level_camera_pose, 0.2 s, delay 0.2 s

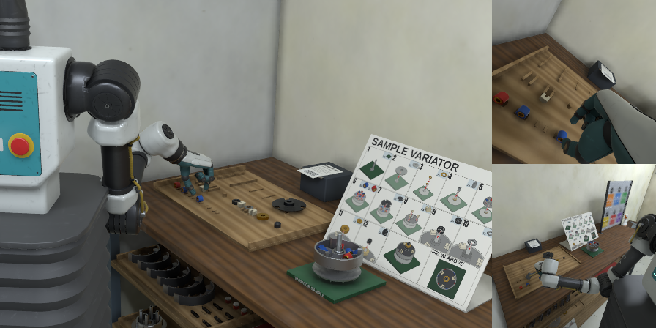R -101 709 1861, 16 98 11, 80 -20 57, 14, tips 15 26 124, 15 68 125, 7 43 74, -10 40 66, -21 39 60. Base. Camera 761, 1 32 95, 100 -4 0
R475677715516598511580480557014t500500500i500500500m500500500r500500500l500500500 B500500500

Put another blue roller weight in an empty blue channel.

R475683715516598512580480557005t500506500i501493500m500501500
